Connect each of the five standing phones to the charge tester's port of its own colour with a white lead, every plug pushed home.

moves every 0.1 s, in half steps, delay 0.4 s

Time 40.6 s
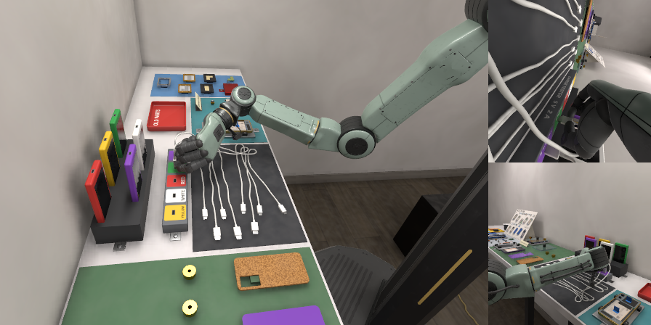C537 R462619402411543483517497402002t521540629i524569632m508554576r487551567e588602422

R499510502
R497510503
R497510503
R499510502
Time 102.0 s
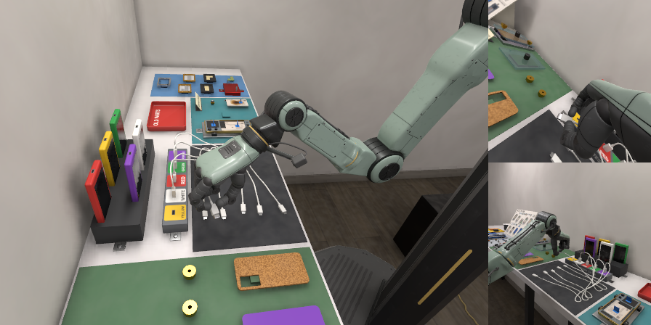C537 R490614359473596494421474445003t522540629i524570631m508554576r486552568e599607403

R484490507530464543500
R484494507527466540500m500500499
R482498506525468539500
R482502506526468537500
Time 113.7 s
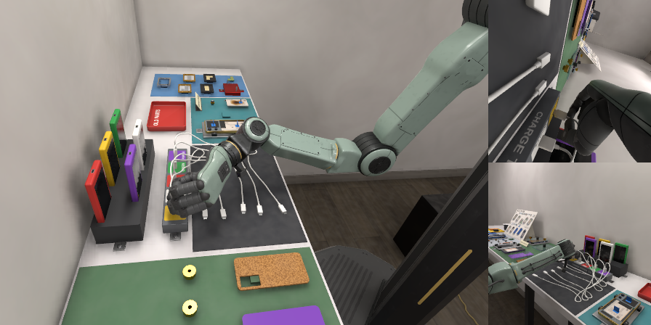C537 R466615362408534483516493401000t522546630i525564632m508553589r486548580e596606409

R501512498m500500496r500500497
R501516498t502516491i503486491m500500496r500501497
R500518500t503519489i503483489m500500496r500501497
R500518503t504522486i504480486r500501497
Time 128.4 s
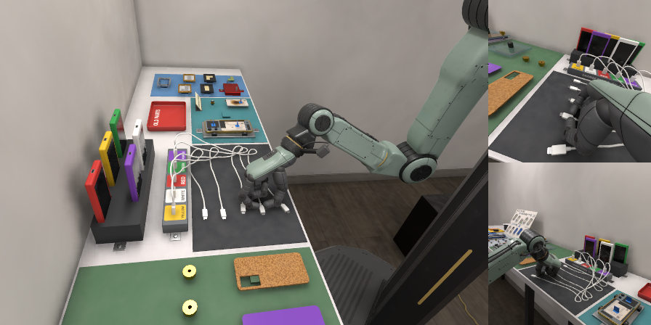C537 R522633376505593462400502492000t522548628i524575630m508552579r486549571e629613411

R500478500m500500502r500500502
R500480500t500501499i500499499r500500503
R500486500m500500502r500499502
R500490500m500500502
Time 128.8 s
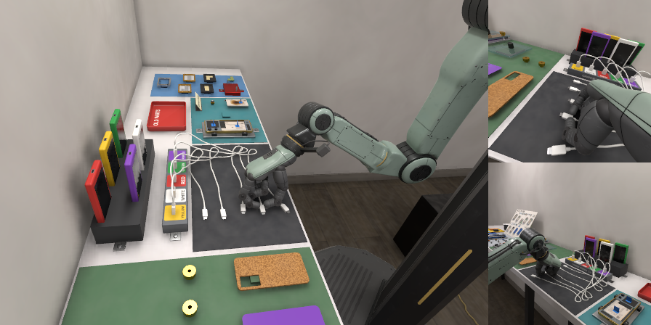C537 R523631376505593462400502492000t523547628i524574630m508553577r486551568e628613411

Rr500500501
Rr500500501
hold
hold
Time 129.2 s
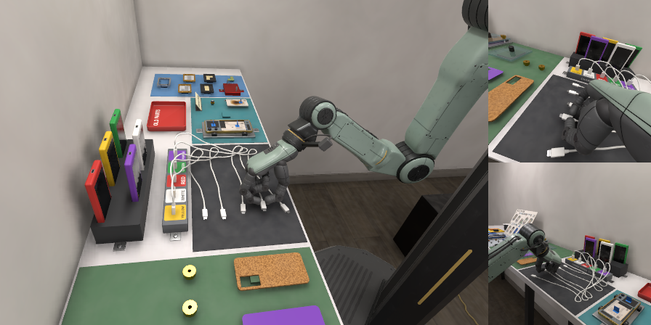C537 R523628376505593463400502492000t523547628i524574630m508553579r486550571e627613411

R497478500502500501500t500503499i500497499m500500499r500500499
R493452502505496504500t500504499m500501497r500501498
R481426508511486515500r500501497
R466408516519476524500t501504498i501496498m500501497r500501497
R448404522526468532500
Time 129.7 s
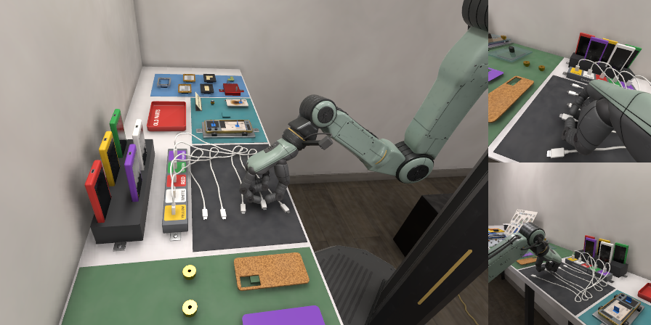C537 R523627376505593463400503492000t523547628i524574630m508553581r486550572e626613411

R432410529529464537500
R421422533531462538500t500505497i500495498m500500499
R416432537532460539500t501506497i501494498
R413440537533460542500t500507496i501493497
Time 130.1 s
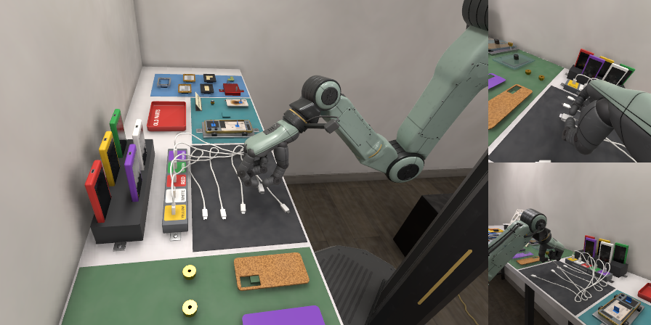C537 R516610379496596473403490479000t523547628i524574630m508554577r486551568e612611410

R411448539533460542500t501508496i502492497
R407456540533460542500t501510495i502491496
R403462539531460541500
R403468539529462540500i501490495
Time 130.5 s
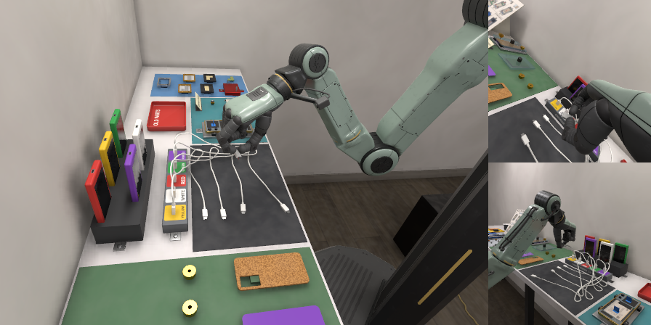C537 R498593388472596492420473447000t523547628i524574630m508554576r486551568e594606412

R406474539529464540500t501510494
R407482538529466537500
R408486536528468536500
R410492534525470533500
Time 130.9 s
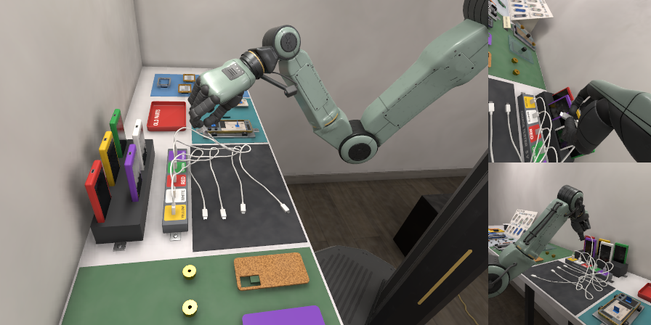C537 R475583397445584502450469419000t523548629i525574630m508554576r486551568e580599417

R412500531521472531500
R413504530521474528500
R419510526518480522500
R424516520510488513500
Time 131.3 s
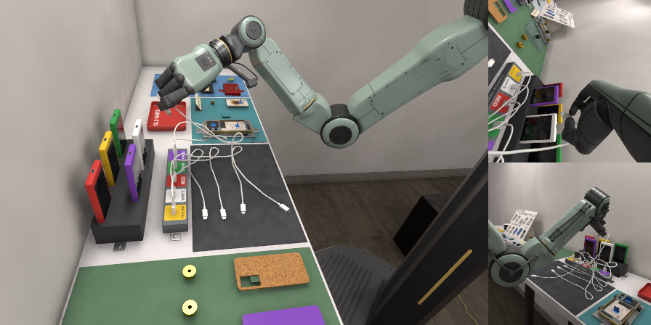C537 R451578406422563500484481403000t523547629i524574630m508554576r486551568e568590423

R430522515505494507500
R447526508503496503500
R466526501502500501500
R484520497
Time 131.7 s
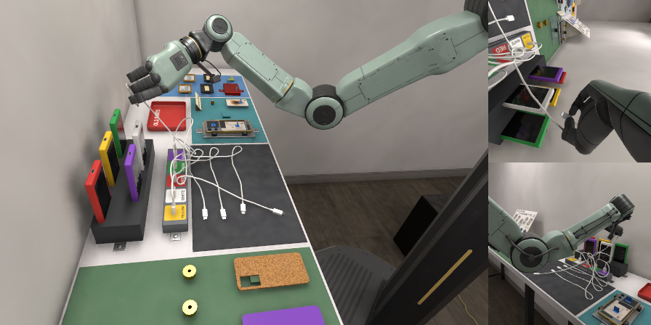C537 R434578411414551495501491400000t523547629i524574630m508554576r486551568e557578428

R497512497
R501506498500500500500t500509495i501491496r500500499
R501506498t500506497i501495498
Rt500504497i501496498
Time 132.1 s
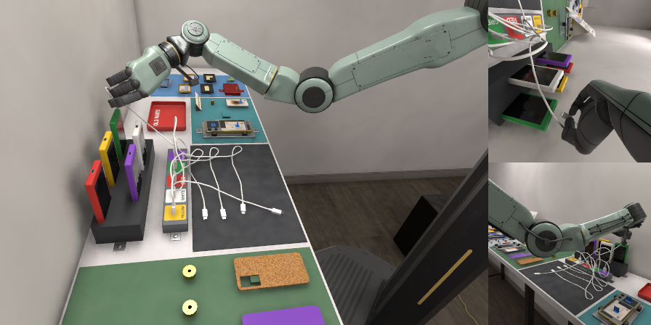C537 R423584413413549494503493400000t523547629i524574630m508554576r486551568e552572429

R500502500
hold
R502500501
hold
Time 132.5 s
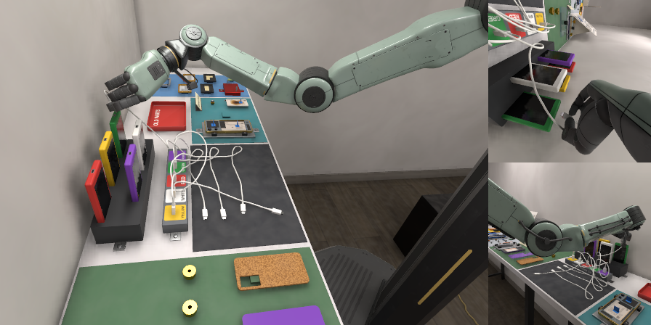C537 R424585413413549494503493400000t523547629i524574630m508554576r486551567e552572429

hold
R503502500500498513500
R503502500500496526500
R503504500497496532500t500505498i500495498
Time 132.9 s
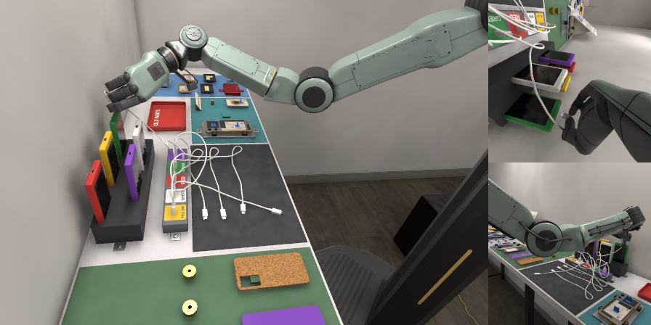C537 R424585413413549494503493400000t523547628i524574630m508554576r486551567e552572429

R503502500499496533500
R503506500500496531500i501495498
R503504500499498530500i501496498
R502504501498500519500
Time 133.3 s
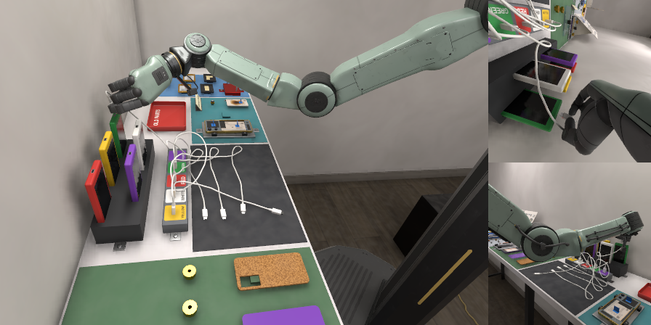C537 R424585412406532491507493400000t523547628i524574630m508554576r486551567e556577429

R502504501
hold
R500504500
hold
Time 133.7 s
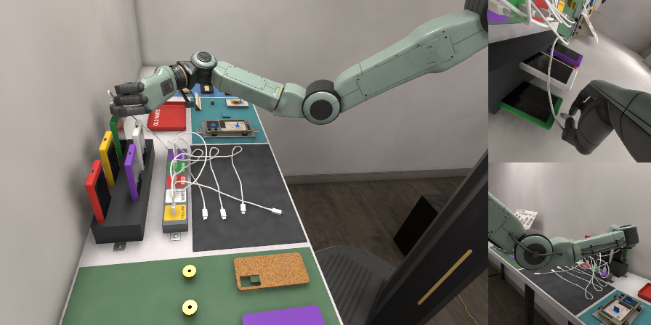C537 R424585412402515490509494401000t522547629i524574630m508554576r486551567e559581429

hold
hold
R501500498
R501502498
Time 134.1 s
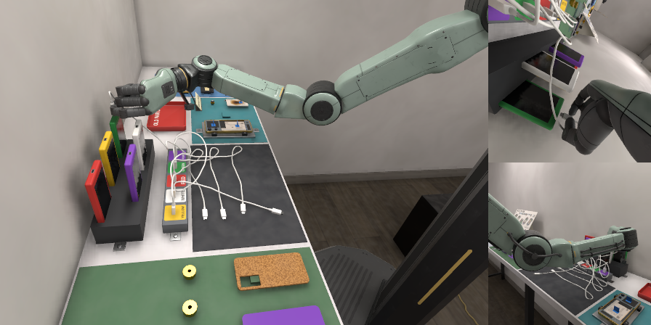C537 R424585412402515490509494401000t522547629i524574630m508554576r486551567e560581429

R501504498
hold
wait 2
R500500500
R500502500
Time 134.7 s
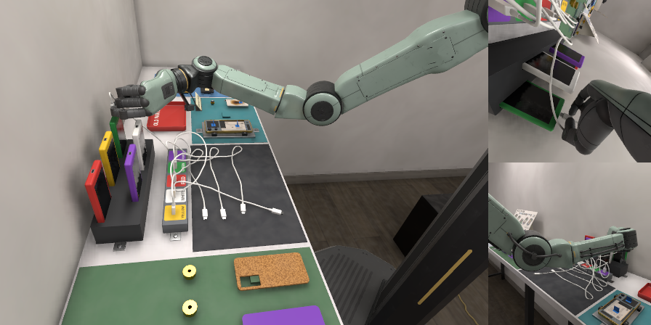C537 R424586412402515490509494401000t522547629i524574630m508554576r486551567e560581429

R498502499
R498502499
R500502500
R502504501
hold
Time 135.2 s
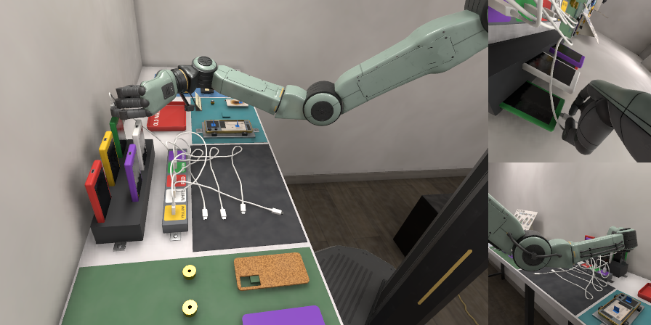C537 R424586412402515490509494401000t522547629i524574630m508554576r486551567e560581429

R500502500
R498502499
hold
Ri501495498
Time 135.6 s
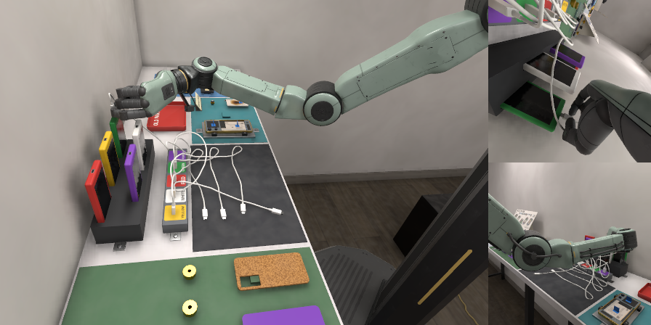C537 R424587412402515490509494401000t522548629i524574630m508554576r486551567e560581429

hold
hold
hold
hold
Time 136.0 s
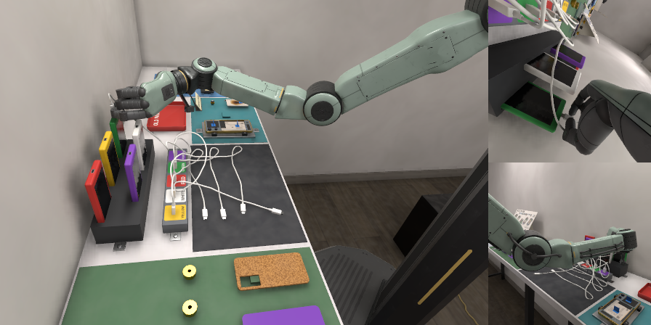C537 R424587412402515490509494401000t521548629i524574630m508554576r486551567e560581429

hold
hold
hold
hold
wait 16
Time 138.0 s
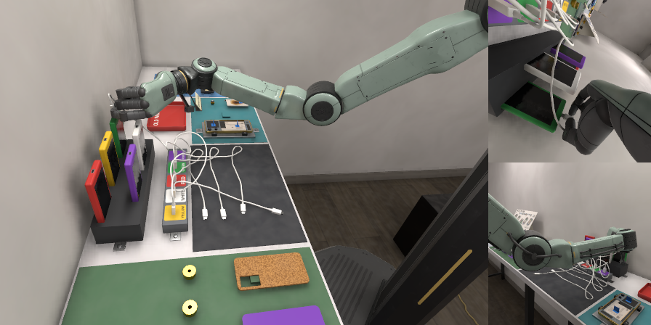C537 R424587412402515490509494401000t522548629i524574630m508554576r486551567e560581429

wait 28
R500496500
R503490500
R516480500
R533474498
R550472492495504493500
R560476487490510487500
R564480482487514484500t501506497i500494498
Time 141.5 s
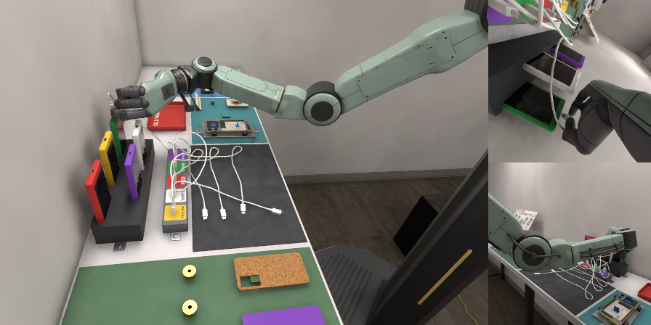C537 R425585412402515490509494401000t522547629i524574630m508554576r486551567e561582429

R566488479482516480500t502507496i501493497
R566494476479520475500t502508495i501492496
R567498475479524472500t502510495i502491495
R566502474477524471500t502511494i502490495
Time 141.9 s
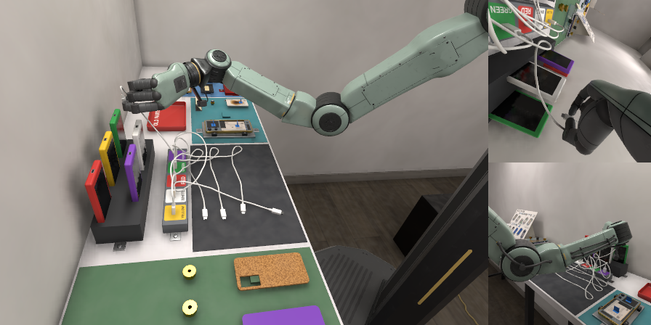C537 R436580410403522494504489401000t522547629i524574630m508554576r486551567e571592425

R565508471476524470500
R565510471476524470500
R564514470474526468500t501511494
R564518467473528467500
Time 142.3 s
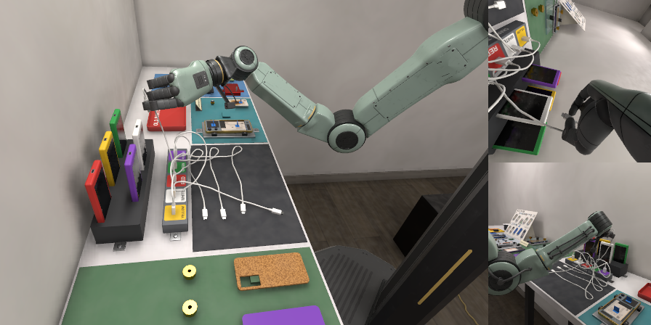C537 R451580405408540505484475404000t522547629i524574631m508554576r486551567e583600419

R566524464472530464500
R567530462471530463500
R568534458469532459500
R569538453467534458500
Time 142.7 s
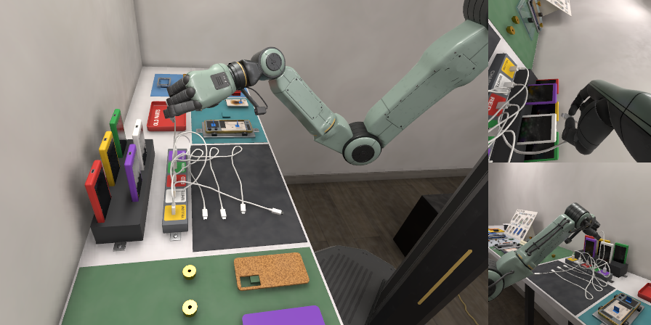C537 R466583399422562512459464416000t522548629i525574631m508554576r486551567e592605414

R570544449466536456500
R568550445466536456500
R567552444466534456500
R564554441467532458500
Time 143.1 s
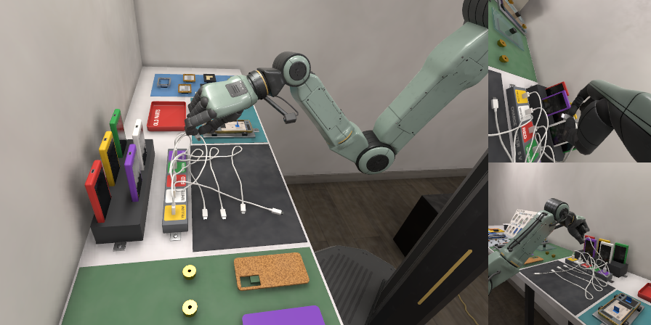C537 R483591390447584511430464438000t522548629i525574631m508554576r486551567e599607409

R558558439469532459500
R553560435472530462500
R548560428477524471500
R545558423486512483500
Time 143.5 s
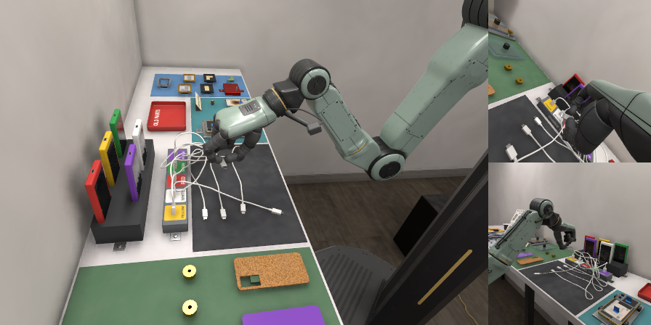C537 R499603377477597497408478468000t522548629i525574631m508554576r486551567e604609406

R540554419494504492500
R530544416
R523536425
R513522446
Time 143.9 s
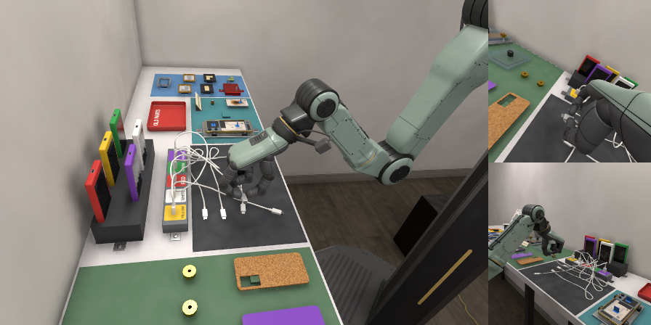C537 R513618359501598480400499491000t522548629i525574631m508554576r486551567e610610403

R505508465
R503502484t503510495
R501500496t502506497i500494497
R501500498t502505498i500496498
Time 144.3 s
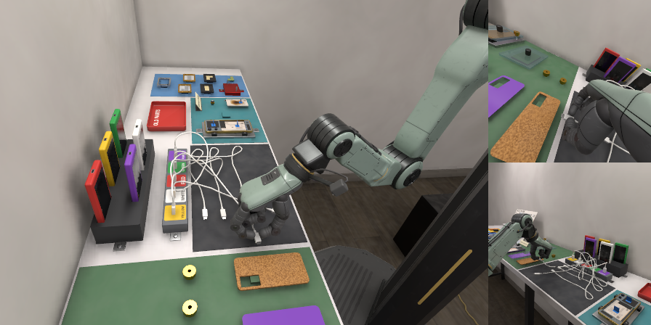C537 R518626345501598480400500491000t522548629i525574631m508554576r486551567e613611401

hold
hold
Rt501505497
hold
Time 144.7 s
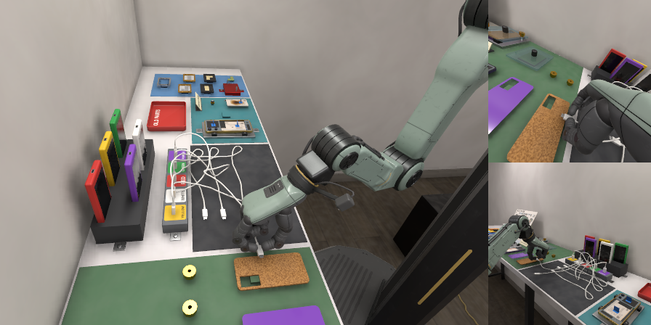C537 R518626341501598479400499491000t522547629i524574631m508554576r486551567e613610400

hold
hold
R499502494485498496500
R500504490474494491500
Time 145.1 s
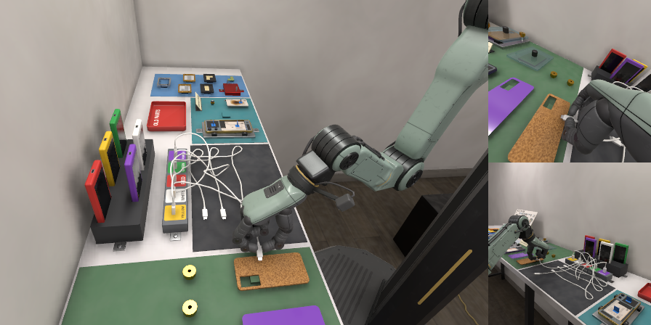C537 R519626341501598479400499491000t523547629i524574631m508554576r486551567e613610400

R502506491469494490500i501495498
R502508494468494492500
R499510504478496495500
R497508513488498498500t501506496
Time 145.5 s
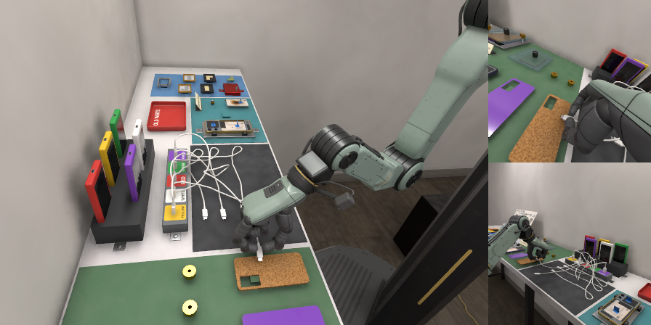C537 R519627340504596472401501490000t523548629i524574631m508554576r486551567e613611402

R498506512t501507496i501493497
R499506507498500499500t501505497i501495498
hold
hold
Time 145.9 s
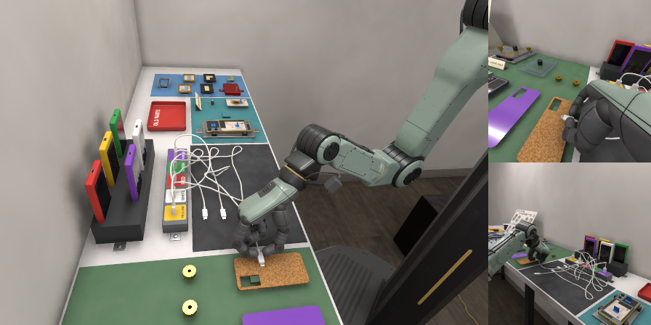C537 R519628339510589455401504485000t523548629i524574631m508554576r486551567e616611405

Ri500495498
hold
Rt500503498i500496498
Rt500501499i501499499
